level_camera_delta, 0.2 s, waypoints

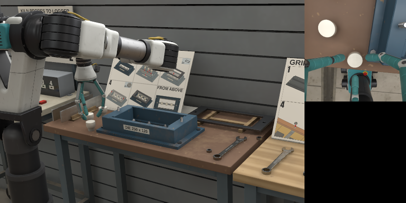R -285 551 1612, 0 100 -1, 53 -1 -85, 50, tips 0 -32 200, 27 16 200, -27 16 199. Base. Camera 1467, -2 30 95, 100 6 0

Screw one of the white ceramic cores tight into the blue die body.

R500503501501501500501t500500500i501501500m500500500 B500500500
